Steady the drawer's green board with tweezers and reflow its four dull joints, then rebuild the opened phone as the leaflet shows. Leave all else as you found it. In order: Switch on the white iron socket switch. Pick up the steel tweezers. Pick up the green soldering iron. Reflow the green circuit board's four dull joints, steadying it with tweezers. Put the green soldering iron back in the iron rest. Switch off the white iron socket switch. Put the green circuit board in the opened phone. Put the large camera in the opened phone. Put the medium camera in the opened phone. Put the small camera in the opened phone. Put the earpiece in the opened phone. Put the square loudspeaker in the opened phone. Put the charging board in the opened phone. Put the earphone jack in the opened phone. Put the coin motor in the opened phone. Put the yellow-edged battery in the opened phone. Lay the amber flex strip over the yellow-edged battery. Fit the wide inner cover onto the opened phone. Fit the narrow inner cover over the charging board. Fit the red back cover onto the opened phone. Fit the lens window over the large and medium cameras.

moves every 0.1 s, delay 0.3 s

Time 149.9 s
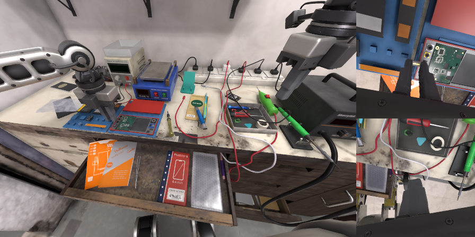C545 R564543311500600500595500531000e619509270 L440579327500600500599500487013e391524275 E492545

L549503486
L544504488499500499500
L531506491
L517507495499500499500
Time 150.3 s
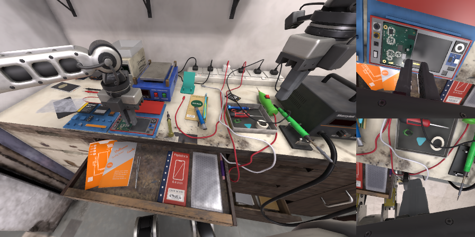C545 R564544311500600500595500531000e619509270 L462578321502600497599498486013e400523283 E492545

L507506498
L502503500500500499500
hold
hold
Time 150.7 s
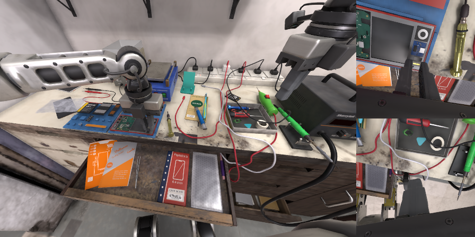C545 R564544311500600500595500531000e619509270 L476581317502600496599497486013e409524289 E492545

L500500500
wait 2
L500502500
L500503500
L500503500
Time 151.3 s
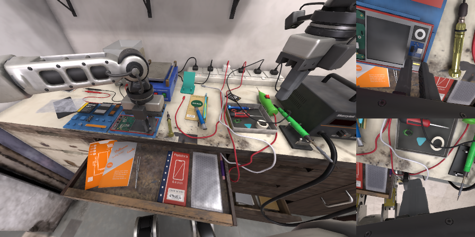C545 R564544311500600500595500531000e619509270 L476582317503600496599496486013e409524289 E492545

L499503500
L499502501
L499500502
L499500502
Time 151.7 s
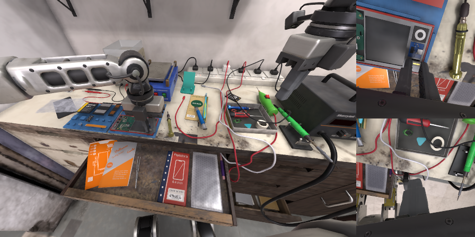C545 R564544311500600500595500531000e619509270 L476583317503600496599496486013e409525289 E492545

L499500502
L499501501501500501500
L499501500502500502500
L500501499
